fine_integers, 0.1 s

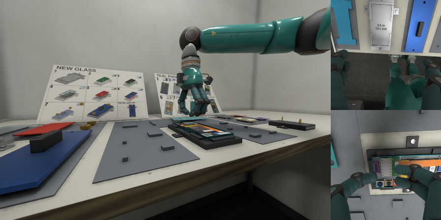R 483 -239 42, -1 -1 -100, -100 -1 1, 27, tips 0 -22 130, 12 21 131, -12 21 131. L 367 217 215, 0 0 -100, 0 -100 0, 126, tips 0 75 145, 12 -74 147, -12 -74 147. Base. Camera 178 -33 90, 93 -36 -8, -36 -93 0
48255,-23860,4226,22243,-22023,0,2654,0,-2239,12963,1152,2109,13087,-1152,2140,13089,36680,21724,21464,31407,8,10,12610,0,7514,14545,1152,-7404,14656,-1151,-7404,14655,0,0,0

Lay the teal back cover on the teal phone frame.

48282,-23852,4196,22239,-22024,-5,3761,0,-3239,13563,1152,3099,13762,-1151,3118,13762,36691,21701,21432,31407,10,4,12610,0,7514,14545,1151,-7403,14656,-1152,-7404,14655,-6,2,0
